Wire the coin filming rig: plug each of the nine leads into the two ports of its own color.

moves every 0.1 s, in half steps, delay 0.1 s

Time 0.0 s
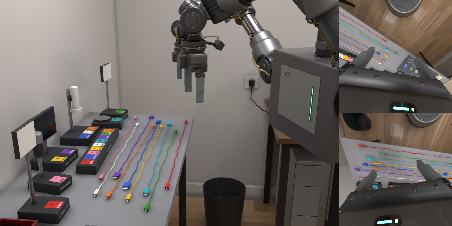C518 R511590637500600500522500402110e566509664 L514573516500600500522500403110e574489479

hold
R500496500 L500496500
R500488500e500488500 L500488500e500488500
R500476500e500476500 L500476500e500474500
R501464498e499462502 L501464498e498462499
R501454498e500454500 L503454499e500456500
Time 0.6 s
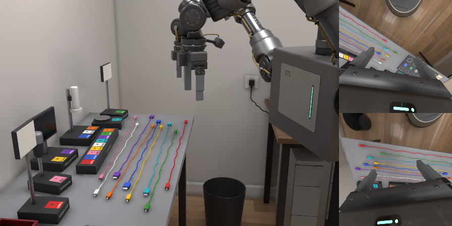C518 R511587637500600500522500402110e566505664 L514569516500600500522500403110e574484479

R501442498e504448497 L503444499e504450500
R500444500e504450497 L500444500e504452502
R502450501e501452498 L500450500e502454501
R502456501e500454500 L500454500e500456500
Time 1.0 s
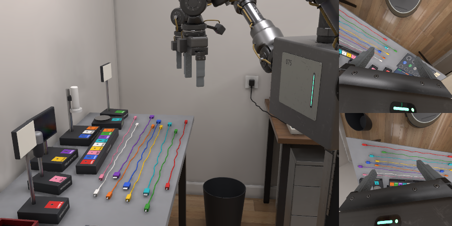C518 R511577637500600500522500402110e567497663 L515560516500600500522500402110e575477479

R500456500e500456500 L500456500e500456500
R500454500e500456500 L500454500e500456500
R501456498e500456500 L500456500e500456500
R501456498e500456500 L501456498e500456500
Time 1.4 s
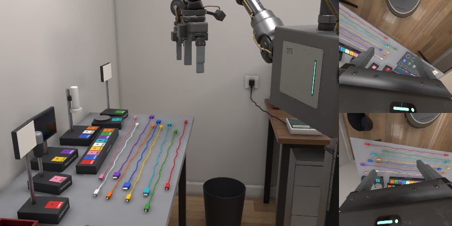C518 R511568637500600500522500402110e567488663 L514551516500600500522500402110e575468479

R500454500e500456500 L501456498e500456500
R500458500e499458502 L500458500e500456500
R500458500e500456500 L500458500e500456500
R500458500e500456500 L500458500e498456499
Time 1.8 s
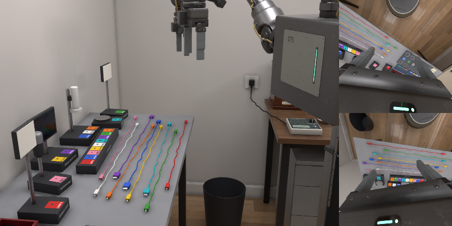C518 R511559637500600500522500402110e567479663 L515542516500600500522500402110e575459479

R500454500e500456500 L500456500e500456500
R501456498e499458502 L501456498e500456500
R501456498e500456500 L501456498e500456500
R500460500e499458502 L500460500e498456499
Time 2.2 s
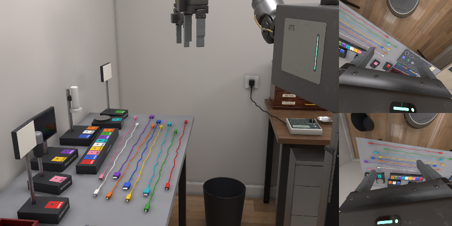C518 R511550637500600500522500402110e567470663 L514533516500600500522500403110e575451479

R500468500e496462505 L500468500e494458499
R500480500e496474505 L500480500e494472499
hold
hold
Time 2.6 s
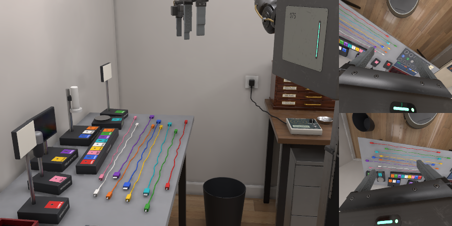C518 R511544637500600500522500402110e566463664 L514527516500600500522500402110e574442479

hold
hold
hold
R495508487493484505460e508498502
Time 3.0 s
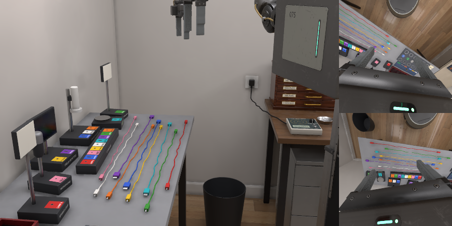C518 R511544637500600500522500402110e566463664 L514527516500600500522500402110e574442479

R489522472484466510460e513512515
R480534457475442519460
R476540449468424529460
R472542442466412539463
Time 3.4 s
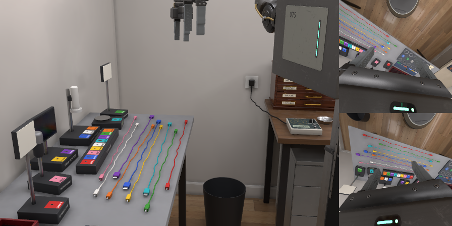C518 R508549631493599487549492413070e569470670 L514527516500600500522500402110e574443479

R474538443470412545500
R476532449476416551500
R477528447480416555500
R477524447487420560500
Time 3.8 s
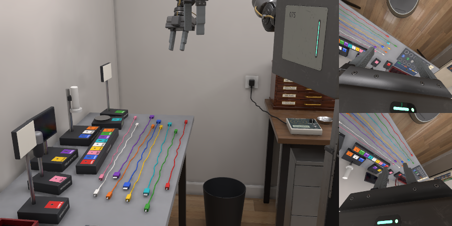C518 R503555622481591463587498451040e571486680 L514526516500600500522500402110e574443479

R478524449491422565500
R478522449497426567500e502584519
R479520452500428569500e500556509
R478520454506430571500e496542505
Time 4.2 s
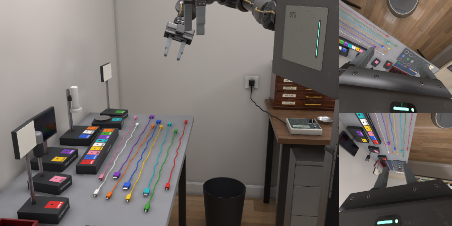C518 R498561610469575441590542507040e572509687 L514526516500600500522500402110e574443479

R479518452512434572500
R479518452517436572500
R480518453521438572500
R478516454526440570500
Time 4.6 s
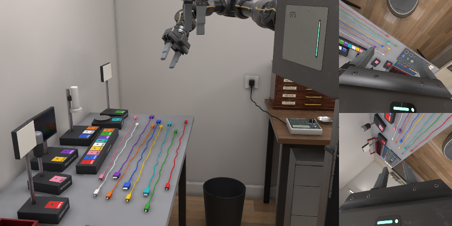C518 R494565601465564431548575545040e568520686 L515526516500600500522500403110e574442479

R478514454529442569500
R478514454533444566500
R479514452535444566500
R478512448537442562500
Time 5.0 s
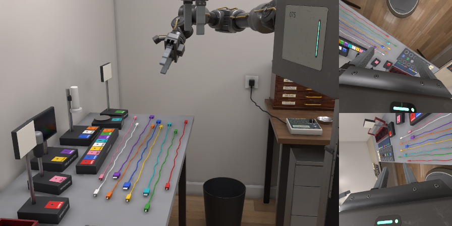C518 R489568592464561430488572569040e557538681 L514526516500600500522500402110e574442479

R477510447540442561500
R475508446540442559500
R476506444541442557500
R476502444538446549500e425502444
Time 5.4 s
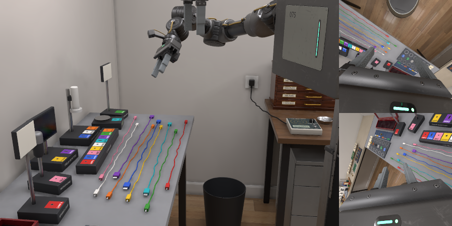C518 R485570581465565432436536568040e542547671 L514526516500600500522500402110e574442479

R478498448533452542500e434480453
R482496458526464530500e450476465
R489498472517476519500e466480475
R494498484508488511500e482488487
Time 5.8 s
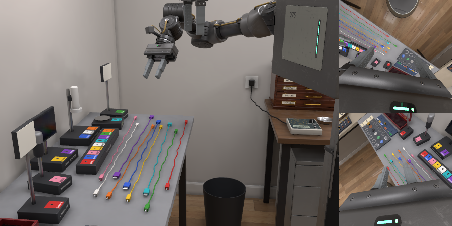C518 R481570572467570436414506551040e533544664 L514527516500600500522500402110e574442479

hold
hold
R501498503500500500500
hold
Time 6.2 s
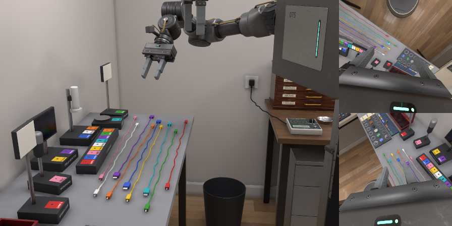C518 R480570570467571437411500546040e531543662 L514526516500600500522500402110e574443479

hold
L500502500503498499500
L499508502507494499500
L497516501514488498500
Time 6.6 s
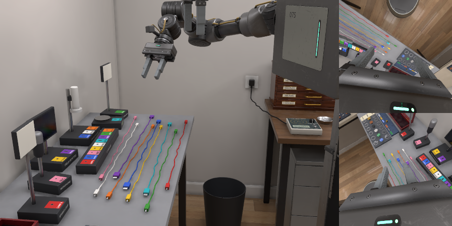C518 R480570571467571437411500546040e531542662 L514527516500600500523500403110e574443478

L496520500520482496500
L495524497525478494500e459526418
L493528497529472494500e453538402
R499500497 L492530494533464491500e452552386
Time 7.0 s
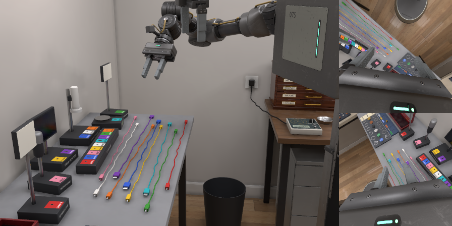C518 R480570571467571437411500546040e531542662 L514531517502599515535513407110e566448462

L488530488536458489500e455566376
L485530480539452488500e458580369
L482530469540446486500e468594363
L478532458539442483500e480606362
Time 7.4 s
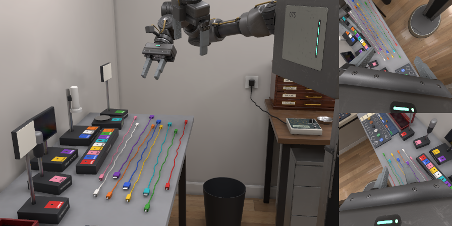C518 R480570571467571437411500546040e531543662 L511537514501592540563531429110e558463437

L476532444538438481500e493618361
L474536430536432480500e510626363
L473542412534426479500e528634367
L478548398533426478500e549624379
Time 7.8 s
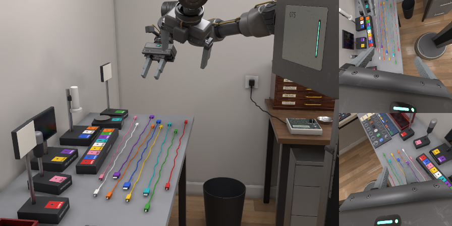C518 R480570570468571437411500546040e531543662 L506544502489579560590534473110e559487410

L484552386531426477500e566620390
L489554379526426479500e577610404
L496556374521428479500e583604418
L506554376516434481500e588584431
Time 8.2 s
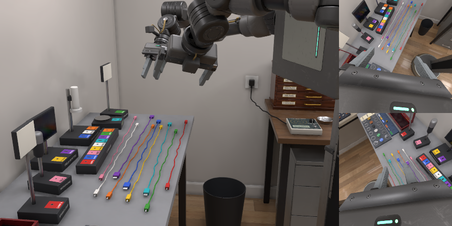C518 R480570570468571437411500546040e531543662 L502553482470570565595521521110e569505394

L513554380513438482500e589568443
L518550387510442485500e585556452
L521542399508450488500e577542464
L523536415504460491500e563530475
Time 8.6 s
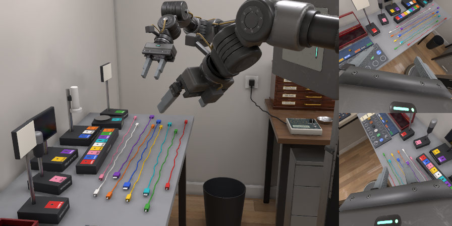C518 R480570570468571437411500546040e531542662 L505565455450569553576505565110e591522380

L521528433502470492500e552518483
L516518452501478494500e534514490
L508510475
L502504490500494500500
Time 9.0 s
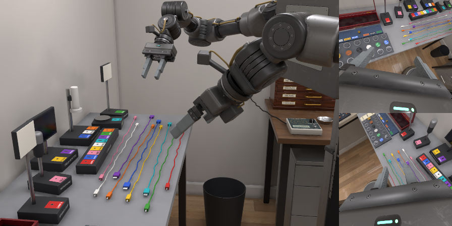C518 R480570570468571437411500546040e531542662 L509570442444571543561500579110e599525378

hold
L502500501500500500500
hold
L499498502
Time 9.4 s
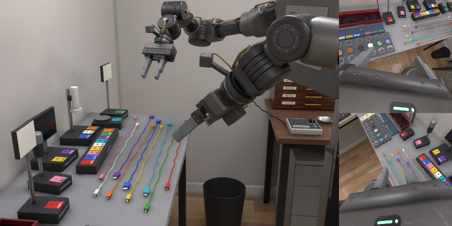C518 R480570570467571437411500546040e531542662 L509570442444571543560500580110e599525378

B500500498
B500500491
L500500500 B500500482
B500500472
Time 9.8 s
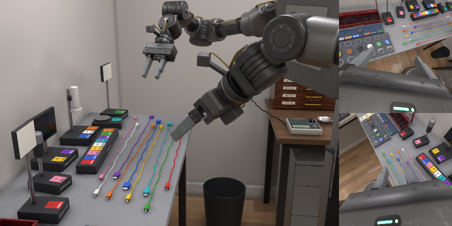C518 R481570574466571438412500548040e534542665 L507570445445571544562500578110e595525378

R500500504 L500500504 B500500464
R502500505 B500500456
B500500449
L499500502 B500500441
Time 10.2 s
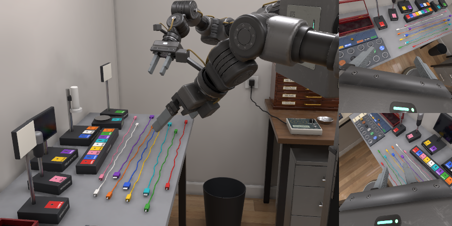C518 R487570592459571443419500558040e551542675 L496570461451571551572500570110e576525384

B500500434
R501500503 B500500430
B500500425
R501500503 B500500421
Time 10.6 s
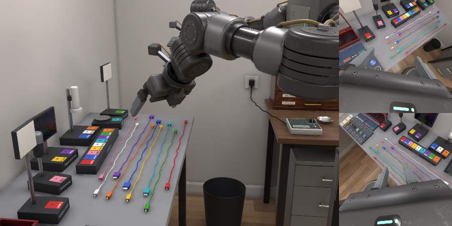C518 R501570620448571452432500574040e581542688 L483570489462571560584500554110e545525397

B500500418
L501498503 B500500418
B500500417
B500500417
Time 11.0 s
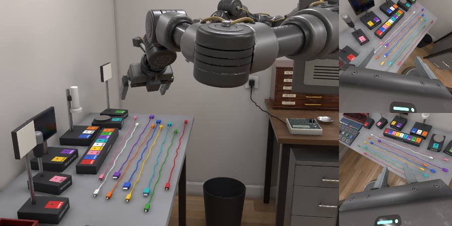C518 R522570645439571465450500587040e610542694 L477570521476571567594500534110e521525415

B500500418
B500500421
B500500423
B500500427
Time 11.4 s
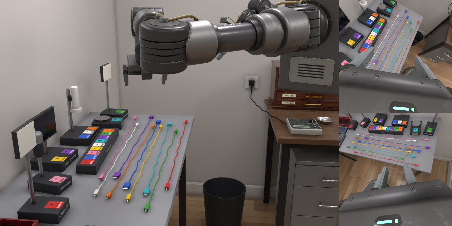C518 R554570669432571482475500597040e657542692 L478570562494571571600500508110e490525452

B500500432
L499500497 B500500440
B500500446
B500500453
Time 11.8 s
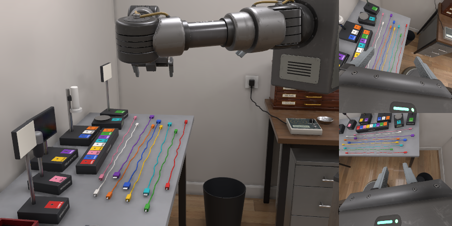C518 R580570680429571495493500600040e685542684 L485570589507571570599500490110e477525478

L499500497 B500500460
R498500499 B500500469
R496500498 L499500497 B500500478
B500500487
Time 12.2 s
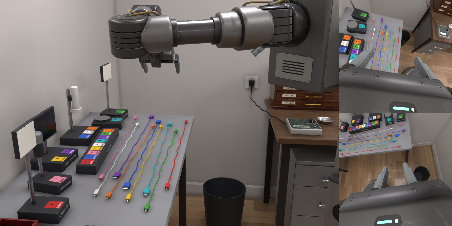C518 R594570684429571502502500600040e698542678 L491570602514571569598500481110e472525491

L498500495 B501500495
B508500500
B520500501
R496502505 B534500501
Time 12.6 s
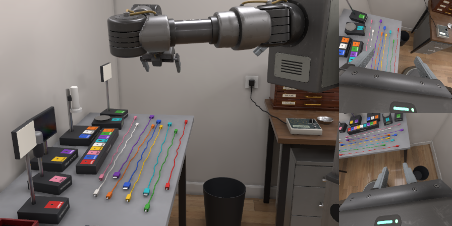C518 R595569685429570503504499600040e700543678 L491570604515570569598500479110e471525495

B545500500
B554500500
B560500500
B563500501
